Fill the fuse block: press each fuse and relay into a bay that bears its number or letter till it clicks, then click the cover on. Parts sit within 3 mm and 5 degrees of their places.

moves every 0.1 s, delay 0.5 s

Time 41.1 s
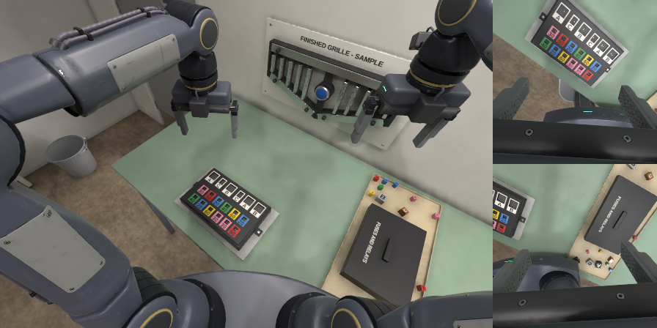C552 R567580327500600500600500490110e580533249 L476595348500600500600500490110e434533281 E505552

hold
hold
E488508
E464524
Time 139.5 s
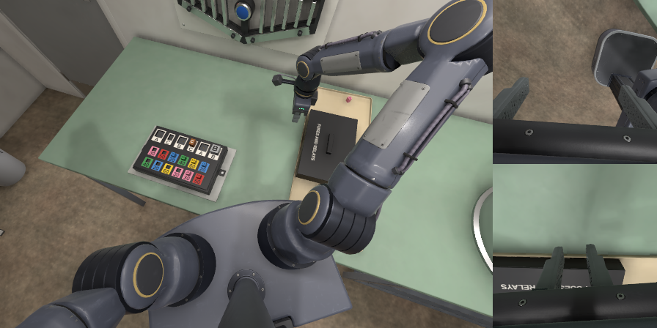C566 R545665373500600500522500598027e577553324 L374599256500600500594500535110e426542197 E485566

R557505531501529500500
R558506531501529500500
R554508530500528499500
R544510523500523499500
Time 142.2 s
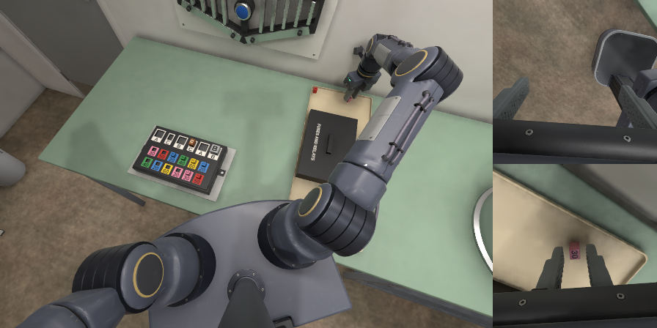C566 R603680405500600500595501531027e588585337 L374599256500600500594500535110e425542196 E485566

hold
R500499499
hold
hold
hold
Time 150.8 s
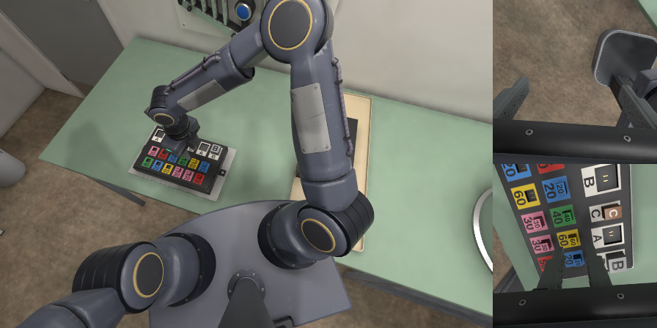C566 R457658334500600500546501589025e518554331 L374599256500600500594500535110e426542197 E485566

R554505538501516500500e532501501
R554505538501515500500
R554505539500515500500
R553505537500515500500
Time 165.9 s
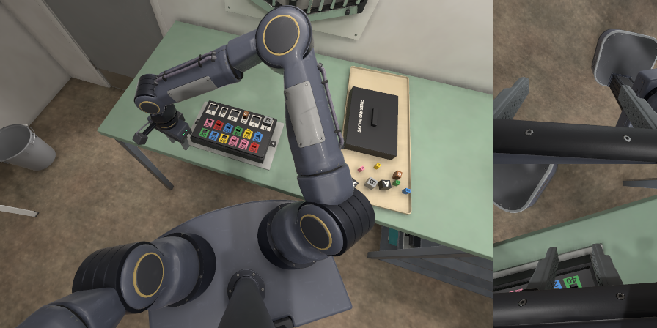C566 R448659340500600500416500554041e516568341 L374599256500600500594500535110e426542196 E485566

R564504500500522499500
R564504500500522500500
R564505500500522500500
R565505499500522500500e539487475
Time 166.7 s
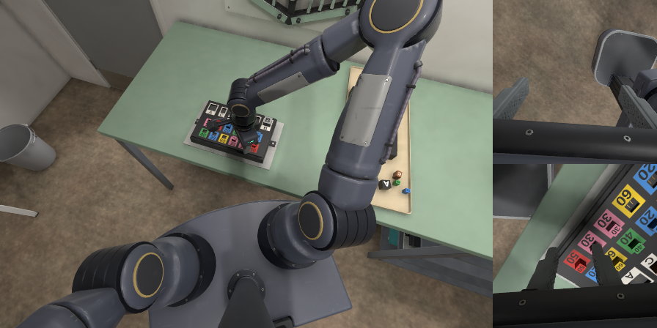C566 R500663341500600500465500594041e554551332 L374599256500600500594500535110e426542197 E485566

R563504488500522499500
R562505486500522500500
R560505482500522500500
R558504479500522500500
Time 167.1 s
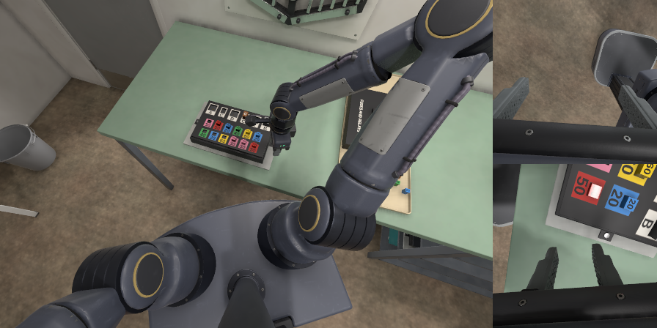C566 R526665340499600500497500600041e568546321 L374599256500600500594500535110e426542197 E485566

R557504475500521499500
R556505471499521499500
R553505466499520500500
R548506465500519500500
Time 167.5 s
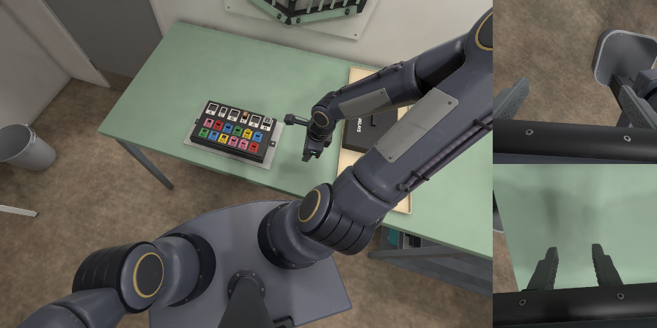C566 R551667335499600500529500596041e577541307 L374599256500600500594500535110e426542197 E485566

R536509472500514499500
R524511482500509499500
R512508491
R504502497500502500500
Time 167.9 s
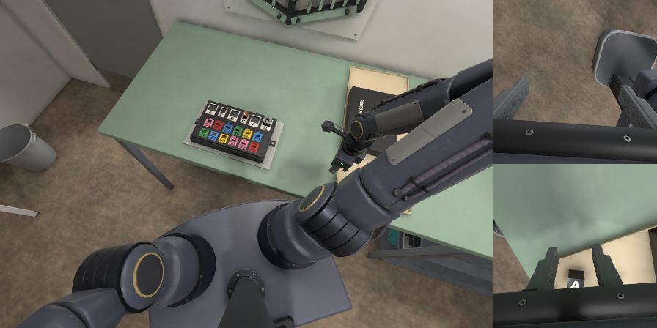C566 R575669324500600499557501582041e581539296 L374599256500600500594500535110e426542197 E485566

hold
hold
hold
hold
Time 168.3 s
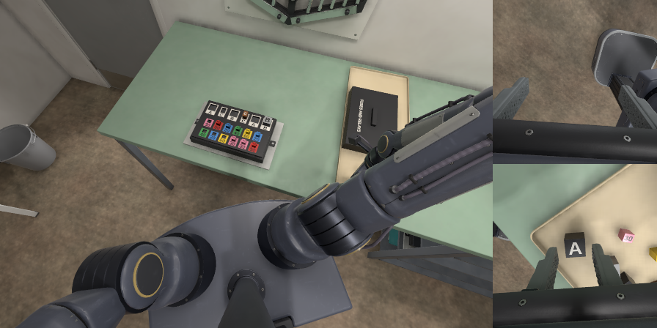C566 R588673314500600500571500571041e585539292 L374599256500600500594500535110e425542197 E485566

R499500500
R498500501
hold
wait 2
R500506499
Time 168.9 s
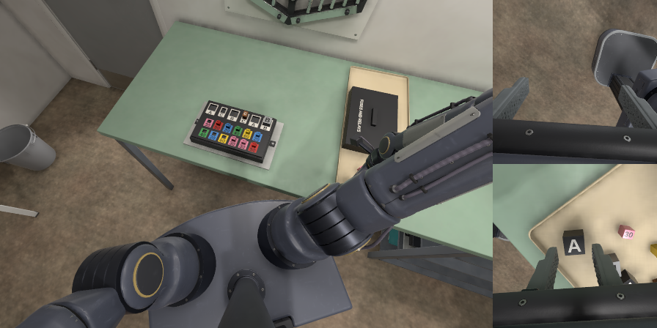C566 R588673313500600500571500570041e585540292 L374599256500600500594500535110e425542197 E485566

R500511499
R500515500
R500515500
R500511500
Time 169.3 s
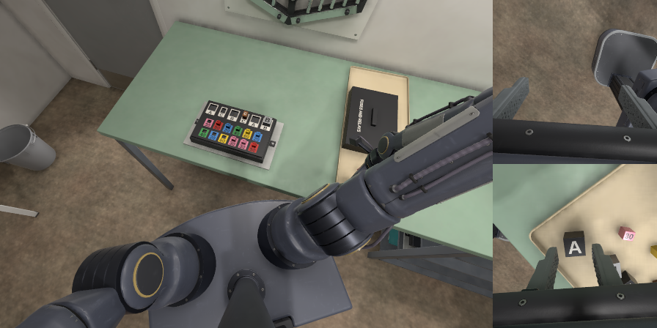C566 R588673314500600500571500570041e585540292 L374599256500600500594500535110e426542197 E485566

R500506500
hold
hold
hold
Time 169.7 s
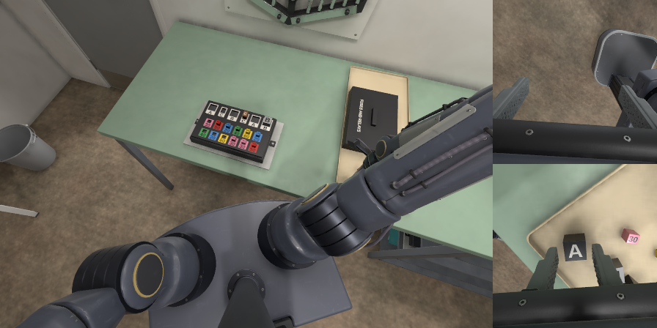C566 R588677314500600500571501570041e587542296 L374599256500600500594500535110e426542197 E485566

R500500499500499500460
hold
R500500499500500500500
hold
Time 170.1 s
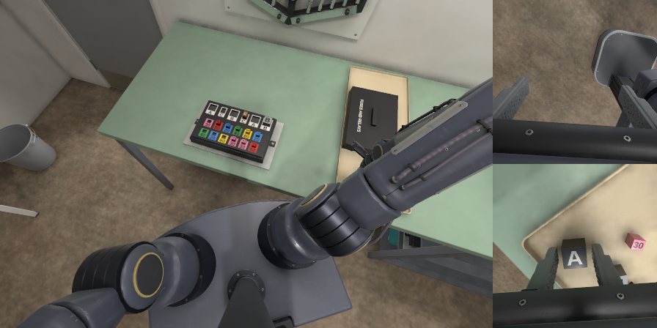C566 R588681314500600500571500570041e589545300 L374599256500600500594500535110e425542197 E485566

hold
hold
R500492500
R500478500
R500463501
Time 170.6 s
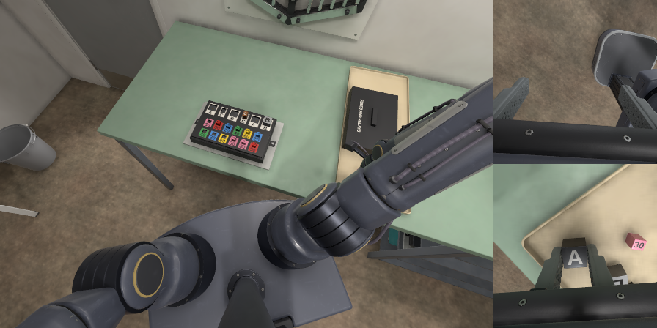C566 R588681313500600500571500571028e589545300 L374599256500600500594500535110e425542197 E485566

R498453502500501500500
R494457506500503500500
R488473511500505500500
R479487521500508500500
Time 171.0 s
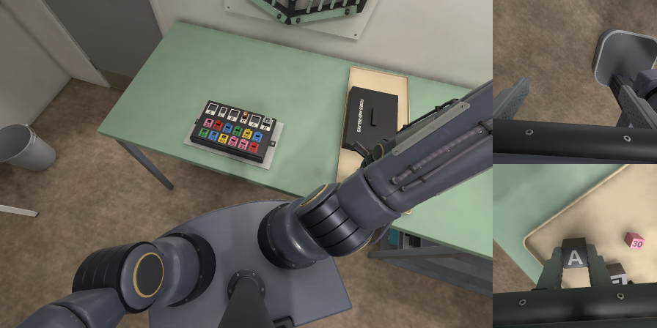C566 R588679313500600500571501570027e588544299 L374599256500600500594500535110e425542197 E485566

R468497529500513501500
R459500536500517501500
R452500538500519500500
R450500538500520500500
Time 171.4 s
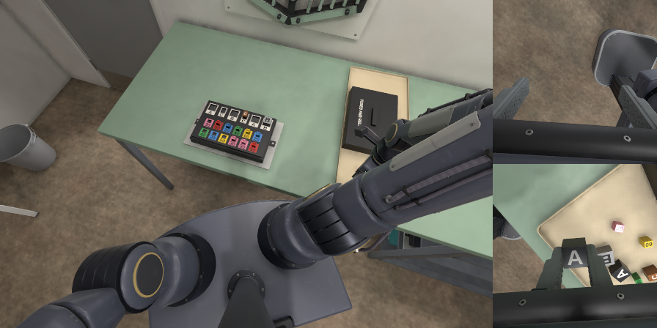C566 R587662315500600500573500568027e577533284 L374599256500600500594500535110e426542197 E485566

R450500537501520500500
R448500537501521501500e501515539
R449500536500521501500
R448500537500521501500
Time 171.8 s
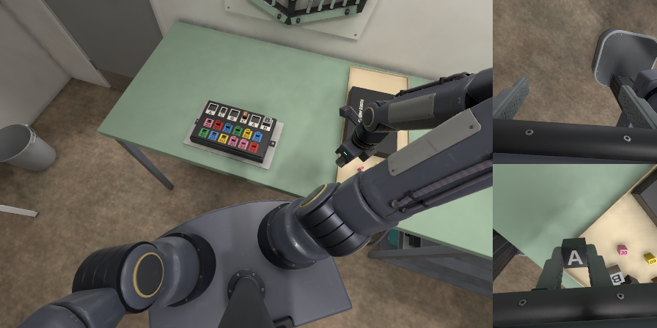C566 R572660328500600499585500553027e577534287 L374599256500600500594500535110e426542197 E485566

R449500536500520500500
R449499536501520500500
R448499536501520500500
R448501536501520501500
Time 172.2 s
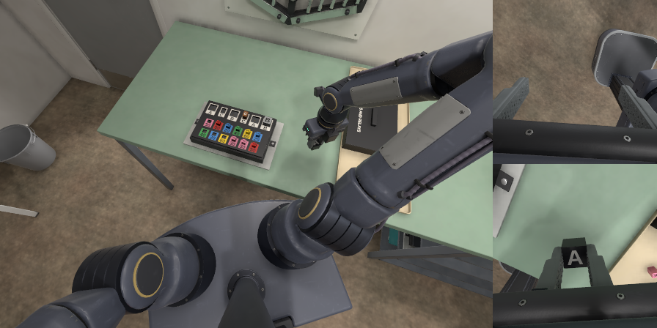C566 R551660343500600500596500527027e578539301 L374599256500600500594500535110e426542197 E485566

R448503535500521501500
R456507530500518500500
R466513523501513500500e475520525
R481517514501508500500
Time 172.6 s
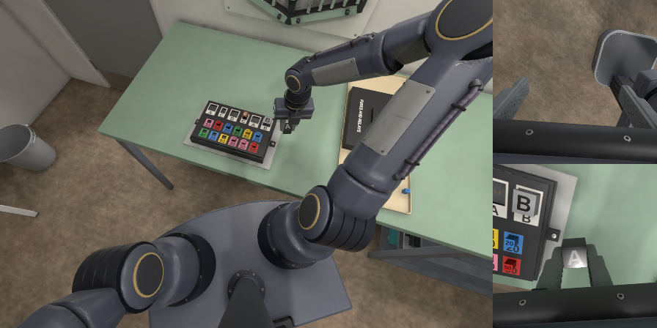C566 R530660358500600500600500499027e571545318 L374599256500600500594500535110e426542197 E485566

R492515505
R499509500
hold
hold
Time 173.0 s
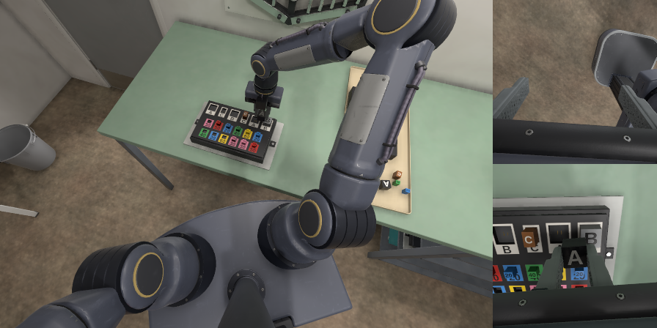C566 R510662371500600499596500472027e557552332 L374599256500600500594500535110e426542196 E485566

hold
hold
hold
R502499499
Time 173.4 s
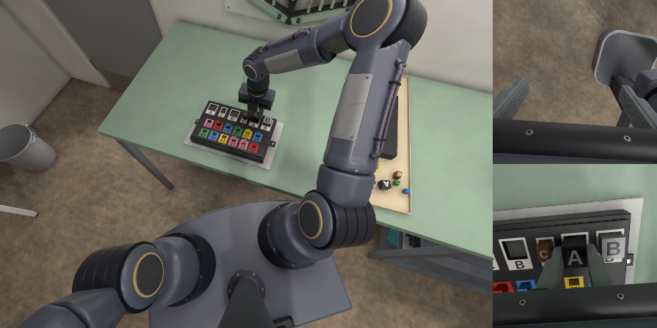C566 R507668374500600500595500468027e553557337 L374599256500600500594500535110e426542196 E485566

hold
hold
R501499499
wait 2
R501501499
R500502498
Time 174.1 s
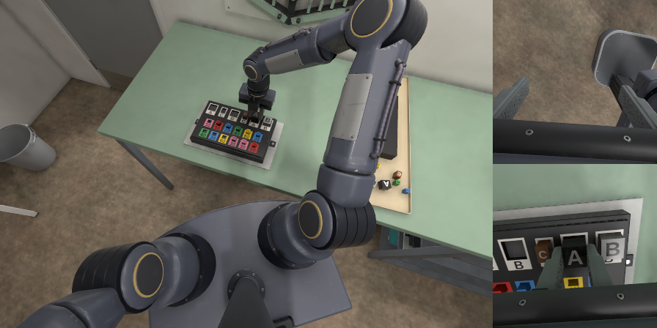C566 R507668374500600500595500468027e553557337 L374599256500600500594500535110e426542197 E485566

R500503498
R500504499
R501508499
R501512499
R501515498
R501518498
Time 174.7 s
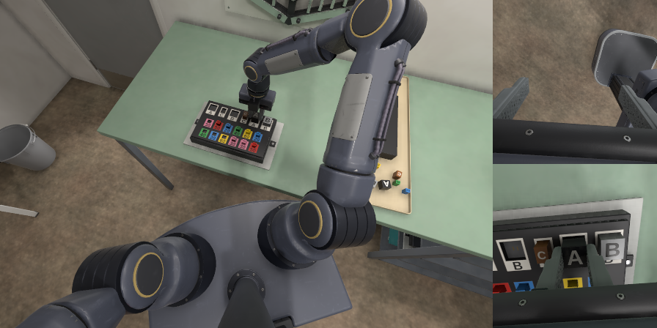C566 R507669374500600500595500468027e553558337 L374599256500600500594500535110e426542196 E485566

R501517499
R501515499
R501507498
R501499498
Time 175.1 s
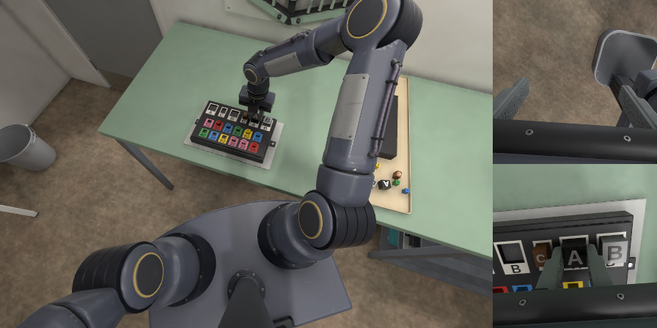C566 R507671374500600501595500468027e552559339 L374599256500600500594500535110e426542197 E485566

R501497498
hold
hold
hold
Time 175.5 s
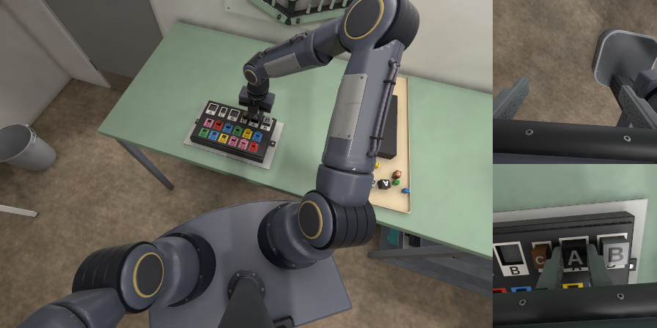C566 R507671375500600500595500468027e552559340 L374599256500600500594500535110e426542197 E485566

R501497498500499500510
R501497498500499500509
hold
hold
R500497500
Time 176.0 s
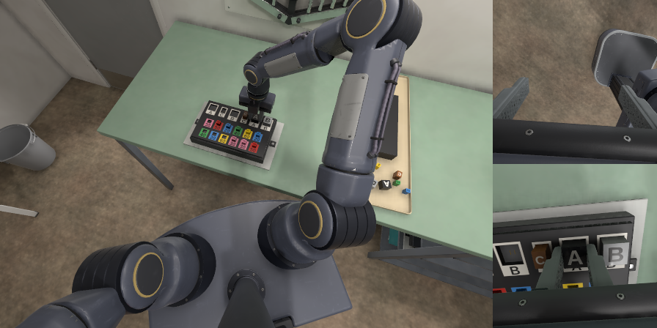C566 R507671374500600500595500468027e552559338 L374599256500600500594500535110e426542196 E485566

R500486500
R502473499500500500490
R509469496500501500500
R519475492500502500500
R536487485499503500500e526485479
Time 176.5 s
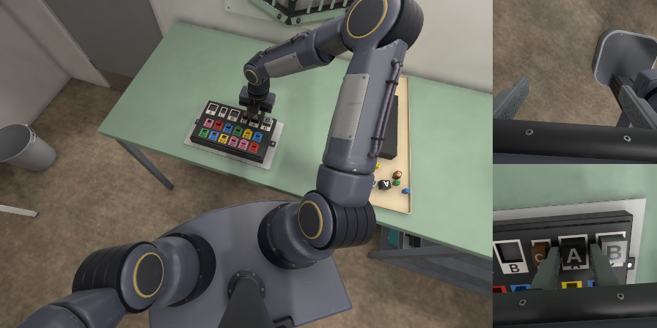C566 R507671373500600501595500468036e552558338 L374599256500600500594500535110e426542196 E485566

R551496479500504500500e532486475
R561503475500505500500
R561506475500505500500
R562508475500506500500
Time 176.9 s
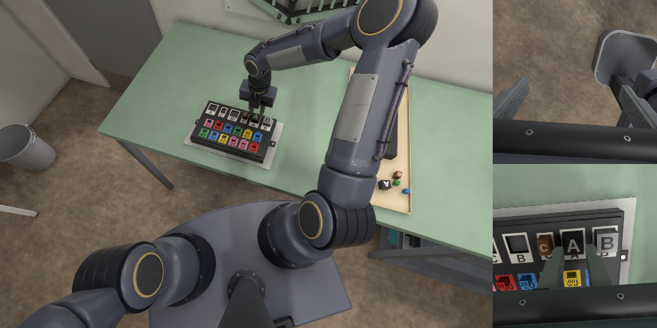C566 R508662373500600500595500468026e554554334 L374599256500600500594500535110e426542196 E485566

R560507475500505500500
R560507475499505500500
R561507475499505500500
R561507475500506500500
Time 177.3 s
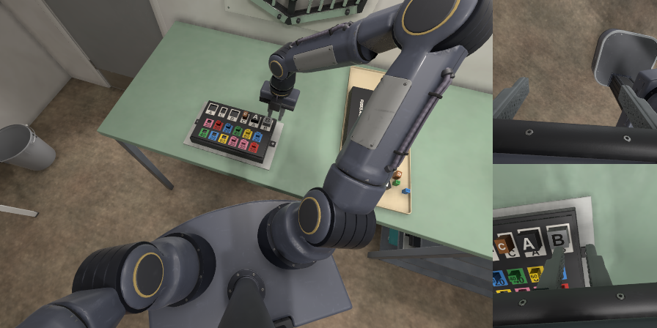C566 R526659366500600500593500463026e566547324 L374599256500600500594500535110e426542197 E485566

R560507475500505500500
R561508475500505499500
R559507476500505499500
R561507475500505500500e517504482
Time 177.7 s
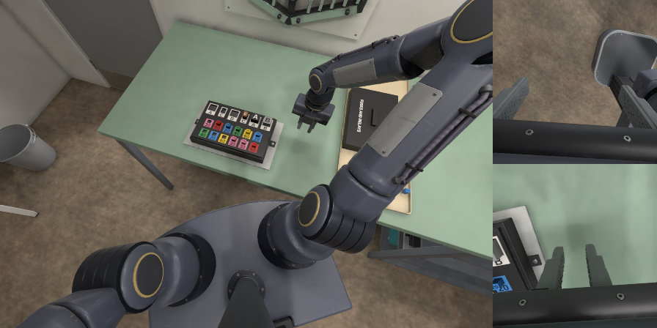C566 R551662356499600500590501456026e575543312 L374599256500600500594500535110e426542197 E485566

R560507476500505500500e519506484
R560509476500505499500
R556510477500505499500
R545512481500504500500
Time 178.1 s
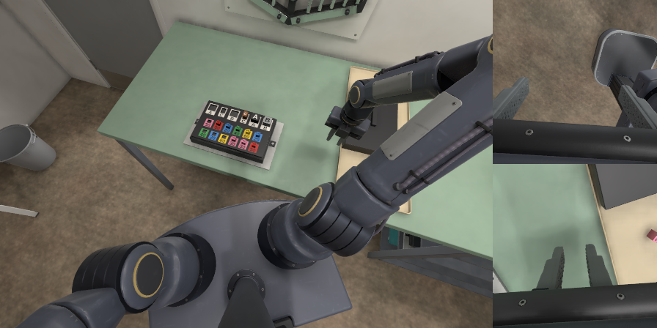C566 R576666346499600500586501450026e582542303 L374599256500600500594500535110e425542197 E485566

R531512487500503500500
R515508494
R504502498
hold
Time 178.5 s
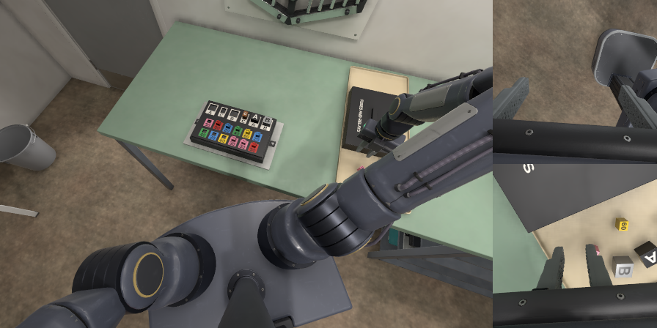C566 R600669336499600500582501443026e589544297 L374599256500600500594500535110e425542197 E485566

hold
hold
R500500500
R499500501
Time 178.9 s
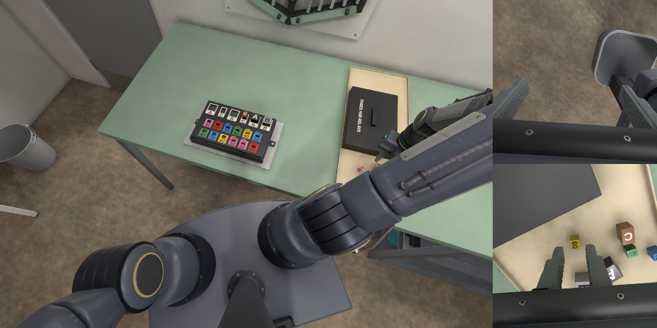C566 R614674330499600500580501440026e595548295 L374599256500600500594500535110e425542197 E485566

hold
R499500501
hold
hold
hold
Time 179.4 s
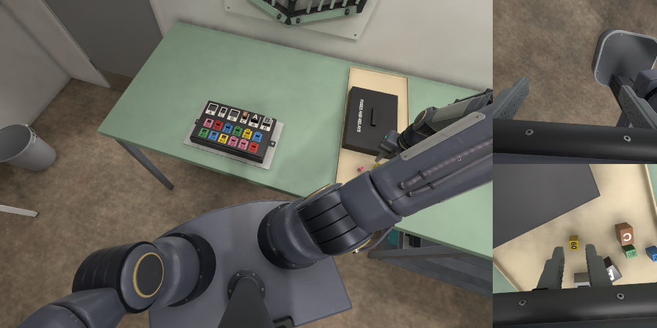C566 R615674330499600500580501440026e595548295 L374599256500600500594500535110e425542197 E485566

R499506499500501500500
R499512499500502500500
R499516499
R500514500
R500510500
R500506500
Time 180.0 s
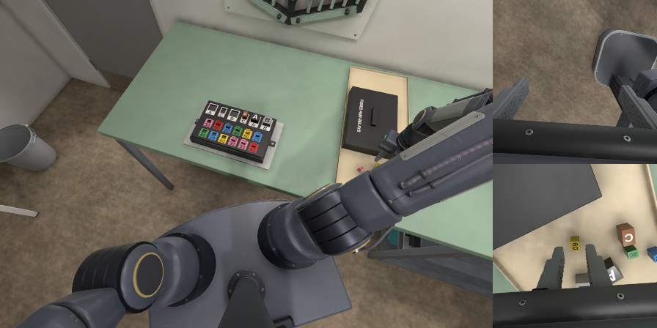C566 R614674331500600500580501440026e595548295 L374599256500600500594500535110e425542197 E485566

hold
hold
R500500499
hold
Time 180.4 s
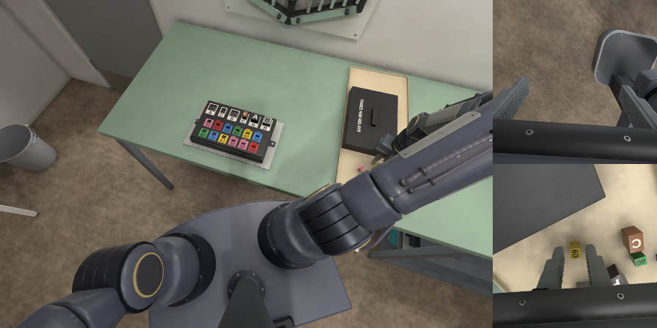C566 R614680331499600500579501438026e597552298 L374599256500600500594500535110e425542197 E485566

hold
hold
R499499499
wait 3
R500499500500500500474
hold
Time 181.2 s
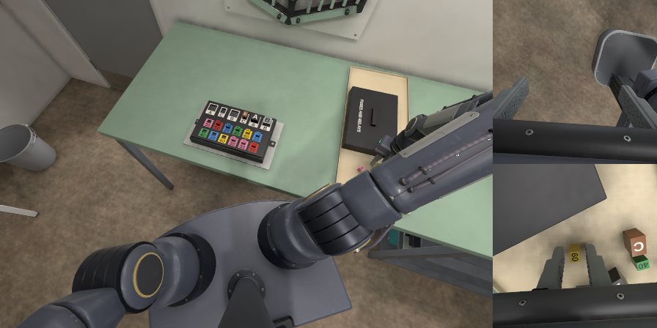C566 R614681331499600500579501438026e598553299 L374599256500600500594500535110e425542197 E485566

hold
hold
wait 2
R500492499
R500479499
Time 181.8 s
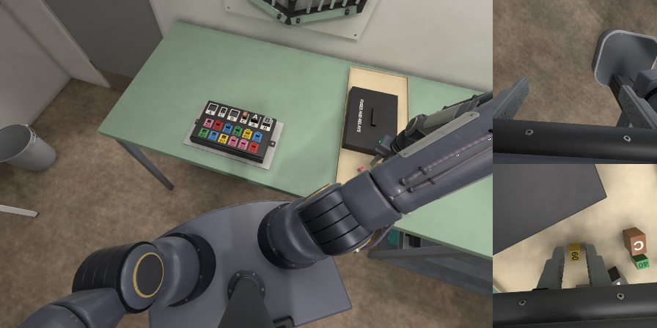C566 R614681330499600500579501438022e598553299 L374599256500600500594500535110e425542197 E485566

R495464500500499500500
R487454502500495500500
R472457505500489500500
R456471508500482500500
R444486510500478500500
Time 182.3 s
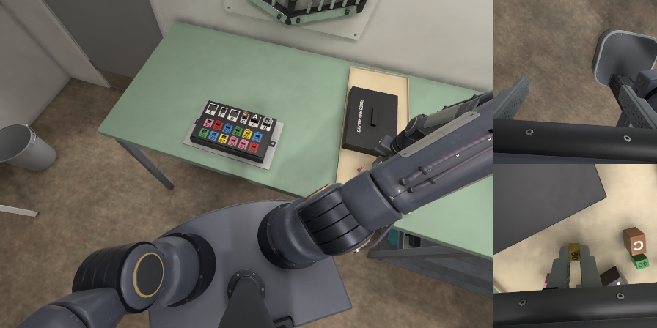C566 R614680330499600500579501438011e597552298 L374599256500600500594500535110e425542197 E485566

R439495511500476500500
R437499512500475500500e494498505
R439500512500475501500
R440500511499475501500
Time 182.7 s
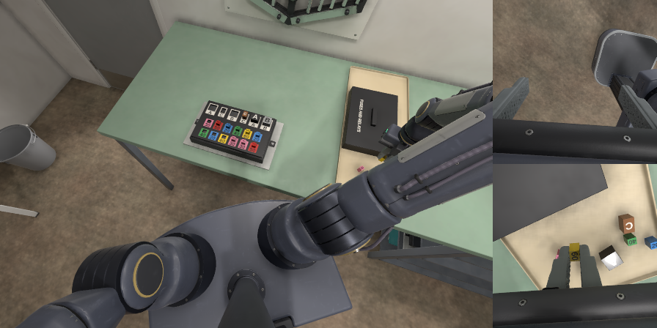C566 R609664331500600501583500444011e588541292 L374599256500600500594500535110e425542197 E485566

R439500511500475501500
R438500511500476500500
R438500510500476500500
R439500511500475501500
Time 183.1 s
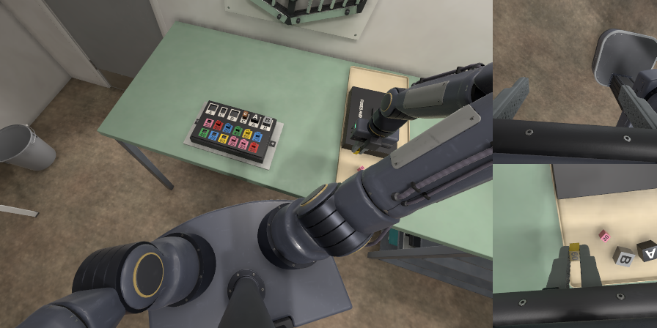C566 R585660336500600500597500475011e581537292 L374599256500600500594500535110e426542197 E485566

R439500511500475501500
R438500511500475501500e488516538
R439500511500476500500e484518539
R438500511500475500500e479519540
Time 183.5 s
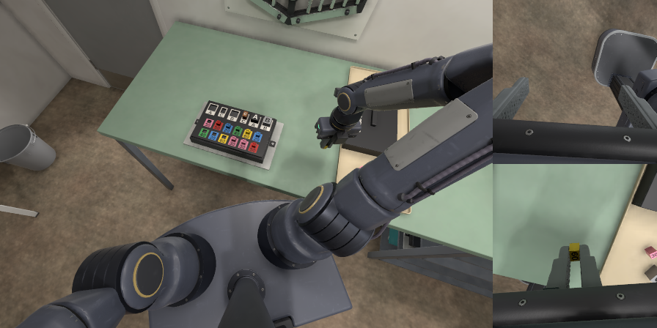C566 R560660340500600500600500510011e580539299 L374599256500600500594500535110e426542197 E485566

R439500511500475501500
R439499511500475501500
R439499511500475500500
R439500510501476500500
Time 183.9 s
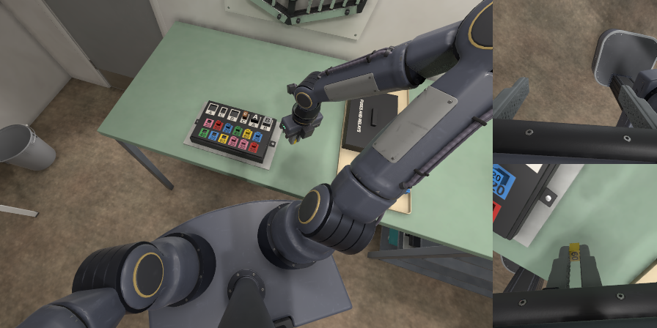C566 R535661345500600499590500544011e576544313 L374599256500600500594500535110e426542197 E485566

R439503510501475501500e461525530
R448508509500479501500e465526525
R460514507500484501500e469525520
R478517504501491500500e479518512
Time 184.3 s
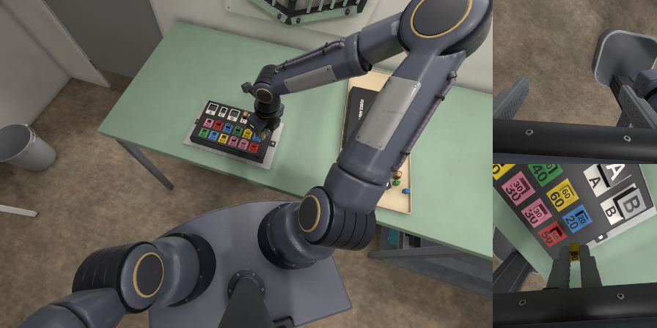C566 R509660350500600499568501573011e565552329 L374599256500600500594500535110e426542197 E485566

R492515501501496500500
R499510500
R501503499500500501500
R501500499
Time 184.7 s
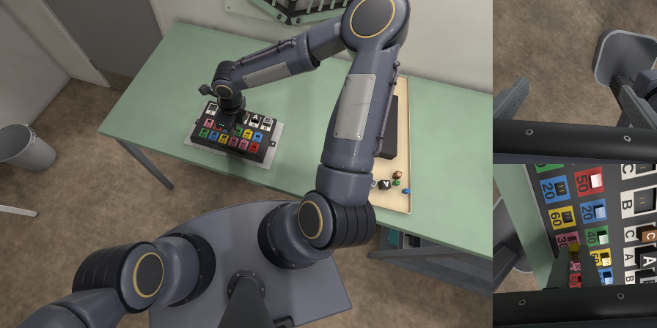C566 R484662354500600499540501592011e549562341 L374599256500600500594500535110e426542197 E485566

hold
hold
hold
hold
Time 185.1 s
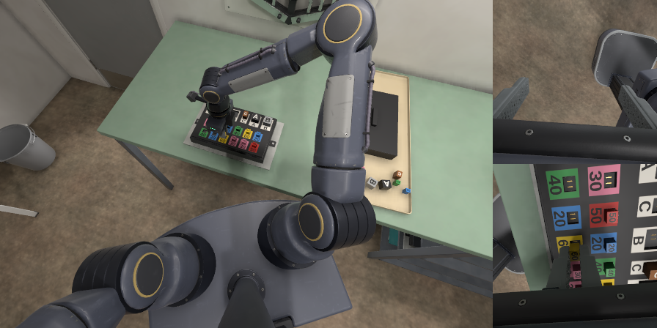C566 R478668355501600500532500595011e543567345 L374599256500600500594500535110e426542196 E485566

R502499499
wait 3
R501501500
R501502500500501500500
R501503500
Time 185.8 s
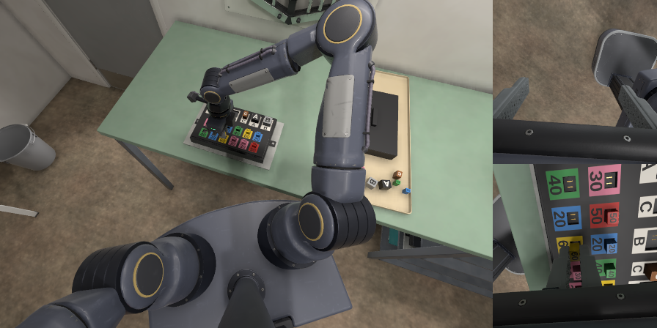C566 R478668355500600499532501595011e544567345 L374599256500600500594500535110e426542197 E485566

R501504500
R501508499
R501511500
R501514500
R502517500
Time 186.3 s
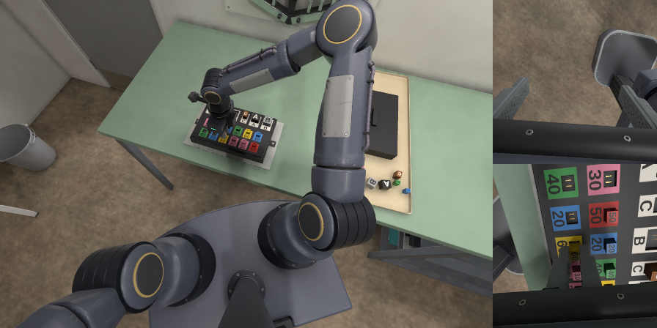C566 R479669355500600499533501594011e544567345 L374599256500600500594500535110e426542197 E485566

R502515500
R502514500
R502507500
R502499500
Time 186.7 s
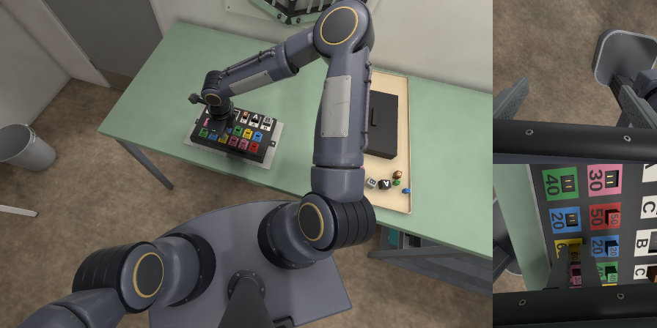C566 R478671355500600499533500594011e543568346 L374599256500600500594500535110e426542197 E485566

R502498499
hold
hold
hold
